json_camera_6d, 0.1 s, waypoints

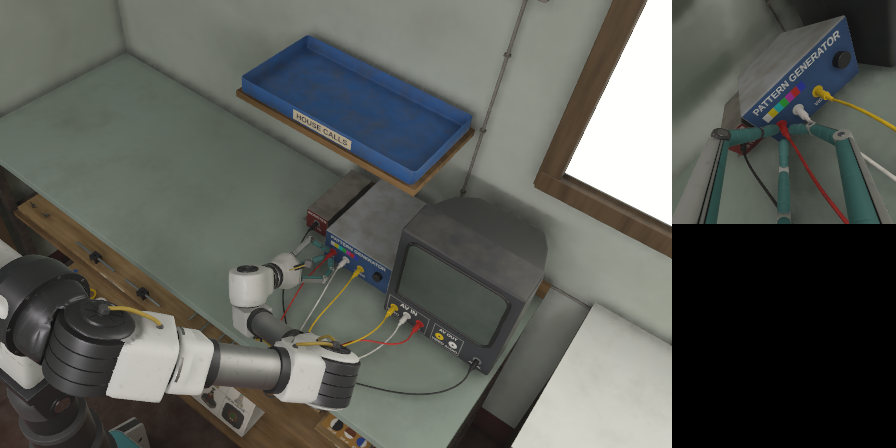R -26 82 1594, 56 -17 81, -11 96 27, 17, tips 0 -15 199, 13 7 199, -13 7 199. Base. Camera 1283, 8 -66 -74
{"arm": {"position": [-0.026, 0.082, 1.594], "rotation": [0.821, 0.239, -0.518, -0.107, 0.957, 0.271], "gripper": 0.017, "thumb": [0.000, -0.015, 0.199], "index": [0.013, 0.007, 0.199], "middle": [-0.013, 0.007, 0.199]}, "base": [0.000, 0.000, 0.000]}

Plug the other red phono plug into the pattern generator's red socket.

{"arm": {"position": [-0.026, 0.082, 1.595], "rotation": [0.816, 0.238, -0.527, -0.107, 0.957, 0.268], "gripper": 0.022, "thumb": [0.000, -0.017, 0.199], "index": [0.015, 0.009, 0.200], "middle": [-0.015, 0.008, 0.199]}, "base": [0.000, 0.000, 0.000]}
